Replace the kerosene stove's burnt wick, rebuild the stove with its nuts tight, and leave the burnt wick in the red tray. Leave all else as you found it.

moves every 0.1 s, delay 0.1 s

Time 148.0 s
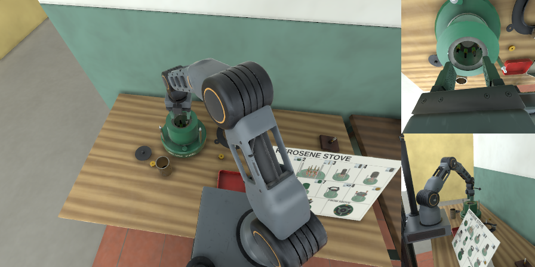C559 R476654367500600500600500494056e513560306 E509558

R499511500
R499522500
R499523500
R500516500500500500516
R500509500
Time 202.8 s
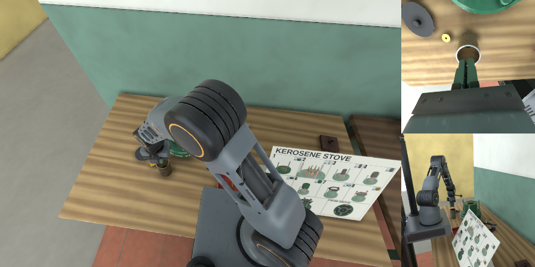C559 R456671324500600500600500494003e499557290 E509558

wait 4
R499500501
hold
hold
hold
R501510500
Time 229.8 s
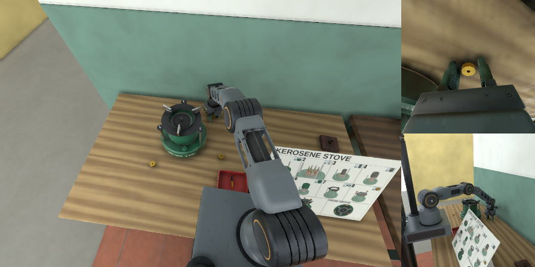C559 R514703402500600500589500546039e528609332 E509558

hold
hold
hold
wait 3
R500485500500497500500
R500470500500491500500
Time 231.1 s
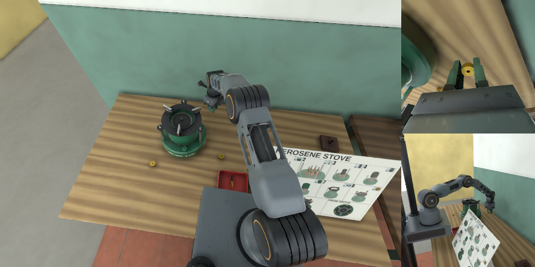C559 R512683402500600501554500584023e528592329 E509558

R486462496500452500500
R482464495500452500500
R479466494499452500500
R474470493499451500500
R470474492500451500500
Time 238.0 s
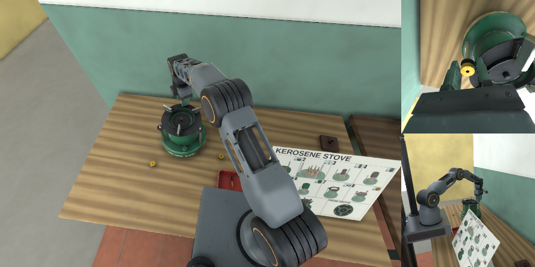C559 R477660391500600500557500418032e512581320 E509558

R500500500500442500500
R500500500499441500500
R501499500499441500500
R500500500499442500500
R500500500500442501500
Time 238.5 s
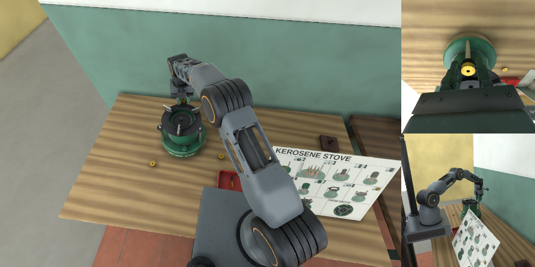C559 R477659391500600500599500515032e512581320 E509558

R500500500500442501500
R500499500500442500500
R500500500500442500500
R500500500499442500500
R501500500499442500500
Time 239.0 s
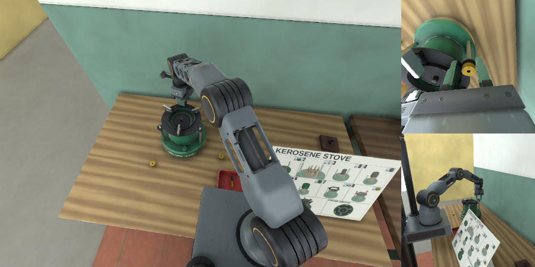C559 R477659391500600500520500598032e512581320 E509558

R500500500500442500500
R500500500500442500500
R500499500500442500500
R500500500499442501500
R500500500499443501500
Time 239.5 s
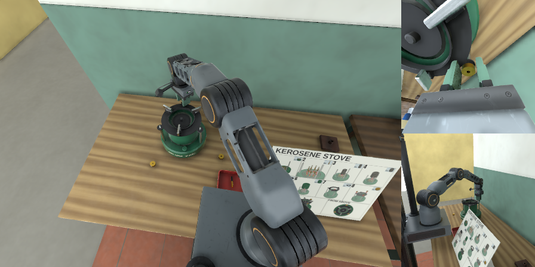C559 R477659392500600500428500570032e512581320 E509558

R501500500500450500500
R500499500500459500468
R500500500500476500500
hold
R500500500
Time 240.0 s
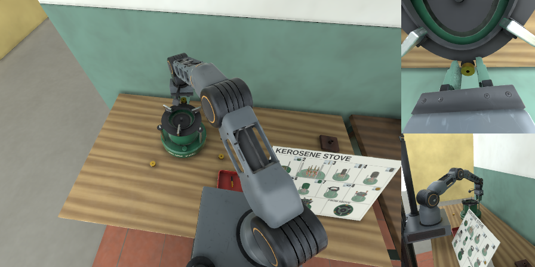C559 R477659392500600500400500495029e512581320 E509558

hold
hold
hold
hold
R500499500500517500500
R500499500500535500500
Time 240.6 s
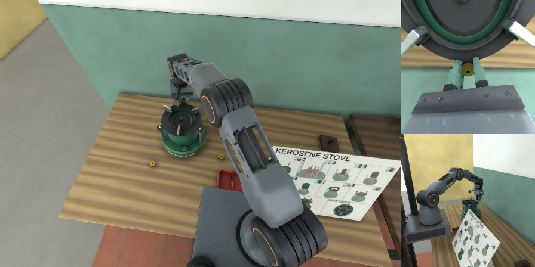C559 R477659392500600500400500498023e512581320 E509558

R500499500501547500500
R500499500501554500500
R500499500500557500500
R500499500500558500500
R500499500501558499500
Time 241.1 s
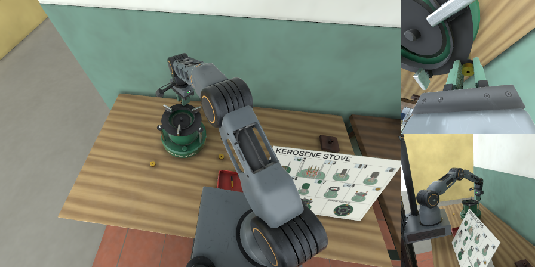C559 R477659392500600500442500581023e512581320 E509558

R501499499501558499500
R501499499500558499500
R501499499500559500500
R501499499500559499500
R501499499500558499500
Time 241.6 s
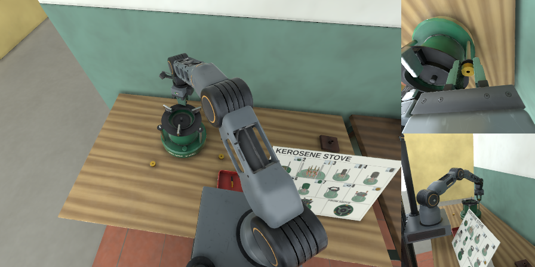C559 R477659392500600500547500588023e512581320 E509558

R500499499501558499500
R500499499500558499500
R500499499500558499500
R500499499501558499500
R500499499500558499500
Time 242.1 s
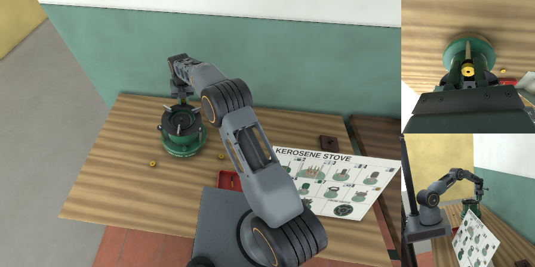C559 R477659392500600500600500497023e512582320 E509558

R500499499500558499500
R500499499500558499500
R500500499500559499500
R500500499500559499500
R500500499500558499500
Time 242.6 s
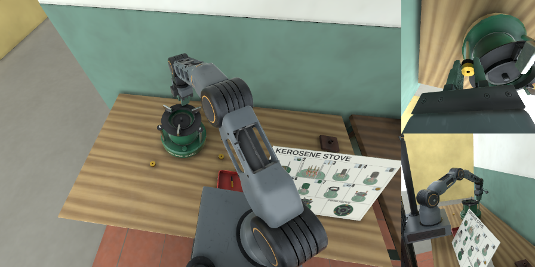C559 R477660392500600500541500409023e512581320 E509558

R500499499500558499500
R500499499500557499500
R500499499500550499500
R500499499500541499510
R500499499500524499509
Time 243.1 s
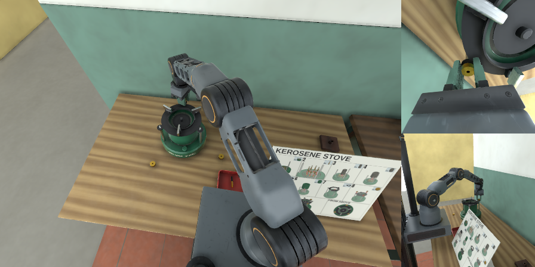C559 R477660392500600500444500417023e512581320 E509558

hold
hold
hold
hold
R500501501500500500500
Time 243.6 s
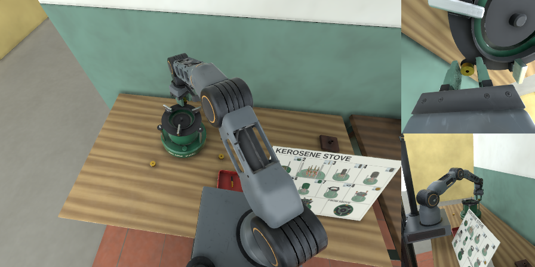C559 R477659391500600500433500426032e512581320 E509558

hold
R501500500
hold
hold
R500500500500483500500
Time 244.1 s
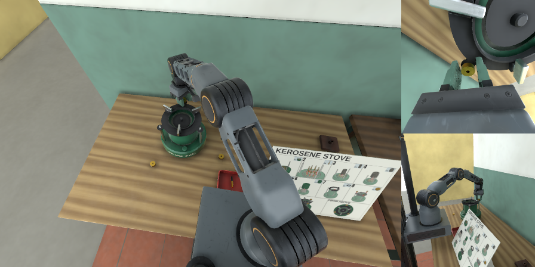C559 R477659392500600500433500426032e512581320 E509558

R499500500500465500500
R500500500500453500500
R500500500499446500500
R500500500499442501500
R500500500499441501500
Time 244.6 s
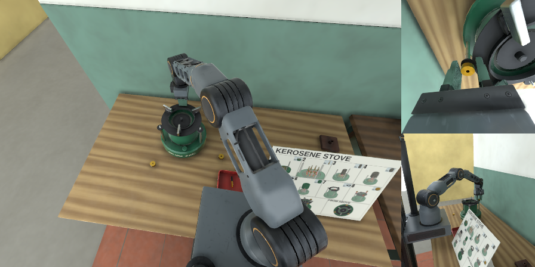C559 R477659392500600500505500400032e512581320 E509558

R501499500500442500500
R500500500500442500500
R500500500500442501500
R500500500499442501500
R500500500499442500500
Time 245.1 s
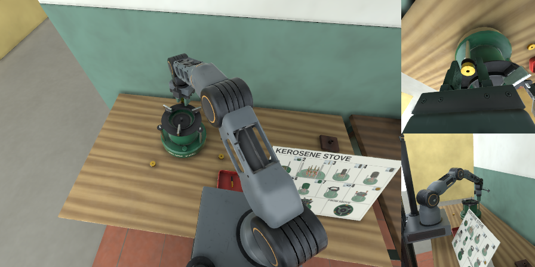C559 R477659392500600500592500460032e512581320 E509558

R500500500500442500500
R500500500500442500500
R501499500500442500500
R500500500499442500500
R500500500499442500500
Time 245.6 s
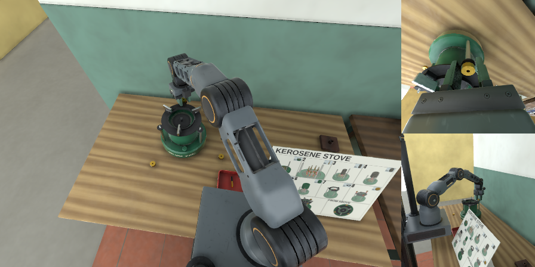C559 R477659392500600500576500565032e512581320 E509558

R500500499500442500500
R500500500500442501500
R500500500499442501500
R501500500499442500500
R500500500500441500500
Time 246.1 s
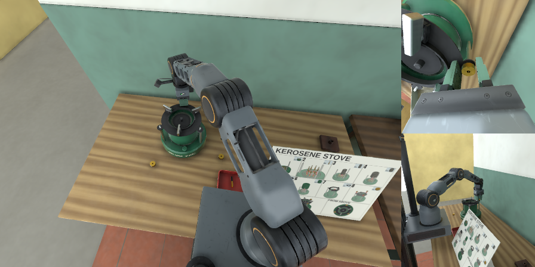C559 R477660392500600500476500597032e512581320 E509558

R500500500500442500500
R500500500500442500500
R500500500500443501500
R500499500500450501500
R501500500500459500468
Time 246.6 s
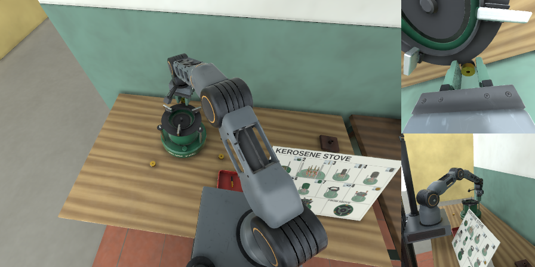C559 R477660392500600500403500524032e512581320 E509558

R500500500500476500500
hold
hold
hold
hold
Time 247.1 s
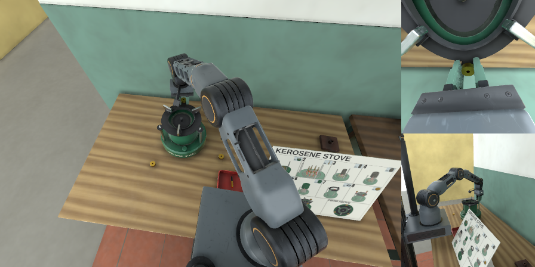C559 R477659392500600500400500494023e512581320 E509558

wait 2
R500500500500517500500
R500500500500535500500
R500500500500547500500
R500500500500554499500
R500500500500558499500
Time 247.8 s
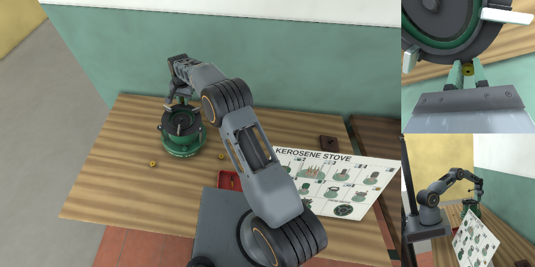C559 R477659392500600500408500539023e512581320 E509558

R501500500500558499500
R501500500500558499500
R501500499500558499500
R501500499500558499500
R501500499500558499500
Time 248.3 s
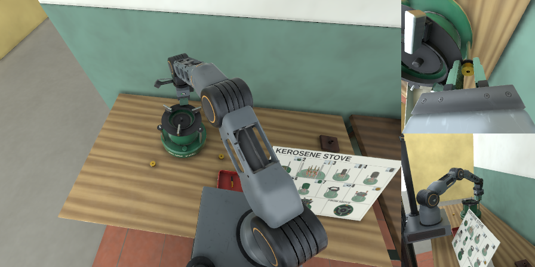C559 R477659392499600500493500600023e512581320 E509558

R501500499500559499500
R501500499500559499500
R501500499500558499500
R501500499500558499500
R501500498500558499500
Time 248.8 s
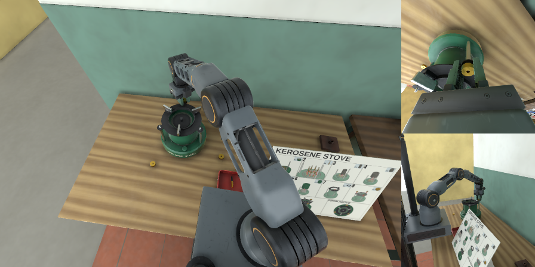C559 R477660392499600500586501550023e512581320 E509558

R501500498500558499500
R500500498500558499500
R500500498500558499500
R500500498500558499500
R500500499500559499500
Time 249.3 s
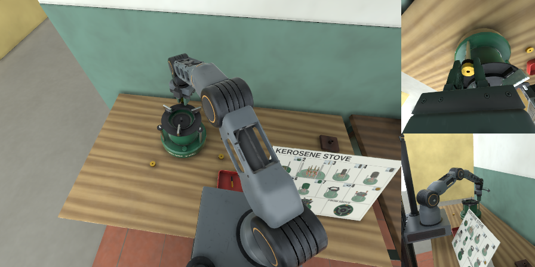C559 R477660392499600501583501445023e512581320 E509558

R500500499499558499500
R500500499499558499500
R500500499500558499500
R500500499500557499500
R500500499500551499500
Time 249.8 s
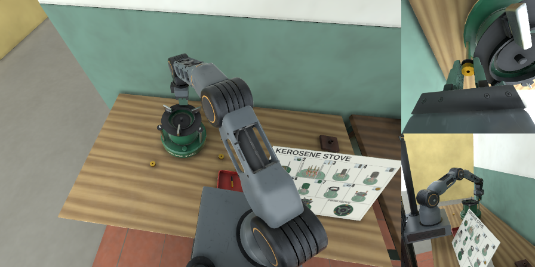C559 R477660392500600500488500401023e512581320 E509558

R500500499500541500510
R500500499500523500509
hold
R500500500500501500500
hold
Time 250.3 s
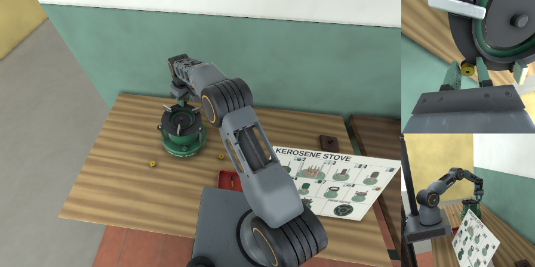C559 R477660391500600500433500425033e512581320 E509558

hold
hold
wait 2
R500500500500483500500
R500500500500465500500
R500500500500453500500
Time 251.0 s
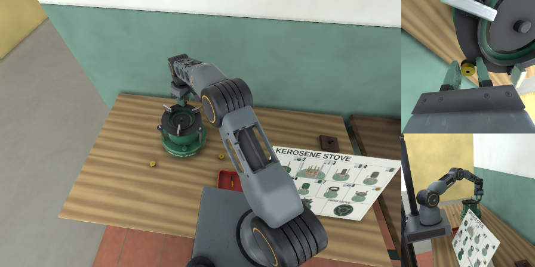C559 R477660392500600500448500415032e512581320 E509558

R500500500500446500500
R500500500499443500500
R500499500499442500500
R500500500500441500500
R500500500500442501500
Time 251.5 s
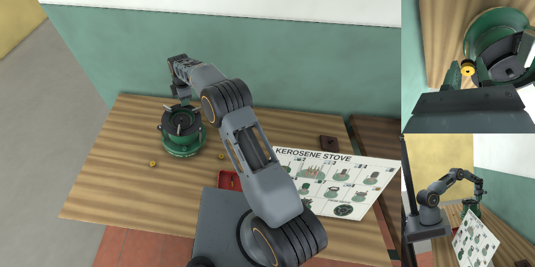C559 R477660392500600500547500412032e512582320 E509558

R500500500499442501500
R501500500499442500500
R501500500500442500500
R500499500500442500500
R500499500500442500500
